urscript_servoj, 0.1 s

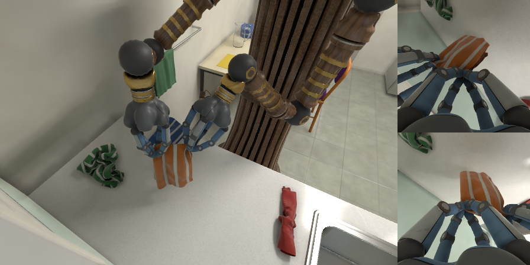R joints 34 52 -65 103 51 -103 -52, 721 -93 1188, 18 18 -97, -22 97 14, 3, tips 0 -9 179, 12 -1 180, -2 13 178, -9 1 180. L joints -22 8 -8 129 -10 -97 36, 626 -17 1180, 64 -17 -75, -76 -23 -60, 3, tips 0 9 179, 12 1 178, -2 -14 177, -10 -2 178. Torso joints 577. Camera 936 250 1701, -53 -40 -75, -61 79 0
servoj([0.5953, 0.9004, -1.1274, 1.8055, 0.8973, -1.8011, -0.9062]) # right
rq_move(251) # right
set_thumb([0.000, -0.009, 0.179]) # right
set_index([0.012, -0.001, 0.180]) # right
set_middle([-0.002, 0.013, 0.178]) # right
set_ring([-0.009, 0.001, 0.180]) # right
servoj([-0.3918, 0.1472, -0.1456, 2.2510, -0.1715, -1.6902, 0.6334]) # left
rq_move(251) # left
set_thumb([0.000, 0.009, 0.179]) # left
set_index([0.012, 0.001, 0.178]) # left
set_middle([-0.002, -0.014, 0.177]) # left
set_ring([-0.010, -0.002, 0.178]) # left
set_torso([0.577])

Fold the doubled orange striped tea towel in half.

servoj([0.6625, 0.8910, -1.1306, 1.8502, 0.9208, -1.7995, -0.8391]) # right
rq_move(255) # right
set_thumb([0.000, 0.007, 0.169]) # right
set_index([-0.013, 0.000, 0.164]) # right
set_middle([0.000, -0.008, 0.165]) # right
set_ring([0.017, 0.000, 0.163]) # right
servoj([-0.4487, 0.1699, -0.0883, 2.2478, -0.1400, -1.7135, 0.5435]) # left
rq_move(255) # left
set_thumb([0.000, -0.007, 0.169]) # left
set_index([-0.008, 0.000, 0.165]) # left
set_middle([0.001, 0.006, 0.165]) # left
set_ring([0.012, 0.000, 0.164]) # left
